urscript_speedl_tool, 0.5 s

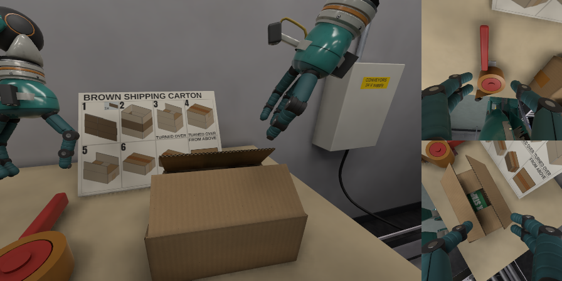R 110 70 286, -39 90 17, 26 -7 96, 66, tips 0 -42 145, 12 40 146, -12 41 147. L -318 144 267, 11 95 -29, 94 -1 33, 66, tips 0 42 145, 12 -41 147, -12 -41 146. Base. Head 0 20. Camera 300, 0 34 94, 100 0 0

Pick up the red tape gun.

speedl(in_tool([-0.012, -0.002, -0.009, 0.03, 0.03, -0.08]), a=5) # right
rq_move(122) # right
set_thumb([0.000, 0.000, 0.000]) # right
set_index([0.000, 0.000, 0.000]) # right
set_middle([0.000, 0.000, 0.000]) # right
speedl(in_tool([0.029, -0.040, 0.010, 0.00, -0.10, -0.04]), a=5) # left
rq_move(122) # left
set_thumb([0.000, 0.000, 0.000]) # left
set_index([0.000, 0.000, 0.000]) # left
set_middle([0.000, 0.000, 0.000]) # left
set_base([0.000, 0.000, 0.000])
set_head([0.00, 0.00])
